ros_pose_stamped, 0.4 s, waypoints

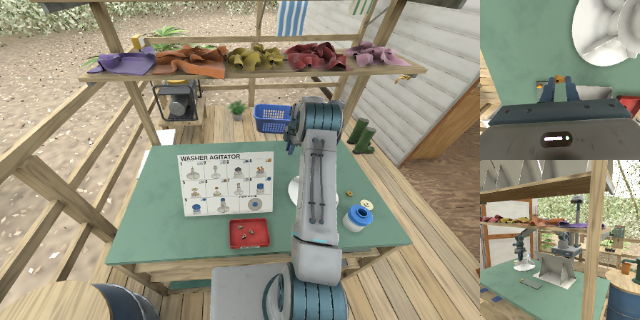R 686 -149 178, 1 1 -100, -99 -14 -1, 21. Base. Camera 4 145 824, 70 -4 -71, -6 -100 0
pose: {position: {x: 0.6859, y: -0.1490, z: 0.1784}, orientation: {x: -0.756, y: 0.655, z: 0.001, w: 0.006}}
gripper: {position: 0.0206}
base: {forward: 0.0000, left: 0.0000, turn_left: 0.000}

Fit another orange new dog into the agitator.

pose: {position: {x: 0.5768, y: -0.2218, z: 0.2534}, orientation: {x: -0.671, y: 0.741, z: 0.002, w: 0.004}}
gripper: {position: 0.0000}
